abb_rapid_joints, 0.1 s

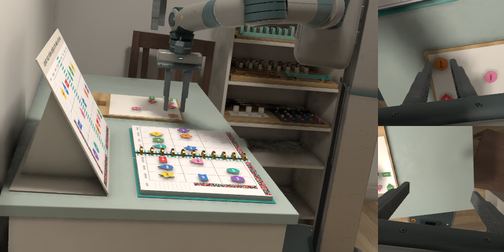R joints 100 16 -87 87 -81 96 -108, 625 -17 231, 0 0 -100, 0 -100 0, 128. L joints 97 67 -112 121 85 -76 -23, 490 378 41, 0 0 -100, 98 22 0, 39. Torso joints 680. Base. Camera 301 2033 478, 8 -96 -28, -99 -12 11
T_ROB_R: MoveAbsJ [100.2,15.8,-87.2,86.8,-80.6,96.1,-108.3], vmax, fine, tool0;
T_ROB_R: g_MoveTo 128.0;
T_ROB_L: MoveAbsJ [97.5,66.5,-111.8,120.7,84.6,-75.8,-22.9], vmax, fine, tool0;
T_ROB_L: g_MoveTo 38.6;
Set_torso [680.1];
Set_base [0.0,0.0,0.0];

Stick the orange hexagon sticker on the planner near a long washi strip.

T_ROB_L: MoveAbsJ [97.3,66.5,-111.7,120.8,84.3,-75.4,-23.0], vmax, fine, tool0;
